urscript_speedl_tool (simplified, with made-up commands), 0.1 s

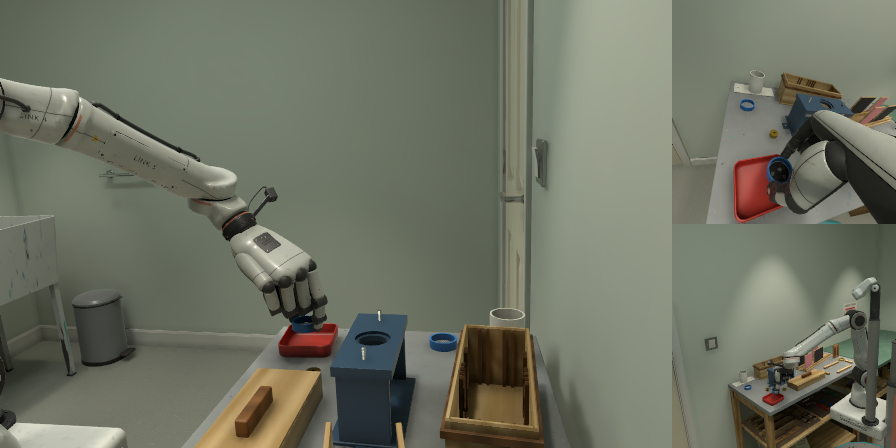R -80 356 924, 18 97 18, 70 0 -71, 27, tips 22 32 177, 21 99 178, 9 64 89, -14 61 79, -31 60 72. Camera 1245, -1 19 98, 100 6 0

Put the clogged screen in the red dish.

speedl(in_tool([0.036, -0.048, 0.055, -0.11, 0.01, 0.40]), a=5)
rq_move(232)
set_thumb([0.000, 0.000, 0.000])
set_index([0.000, 0.000, 0.000])
set_middle([0.000, 0.000, 0.000])
set_ring([0.000, 0.000, 0.000])
set_little([0.000, 0.000, 0.000])
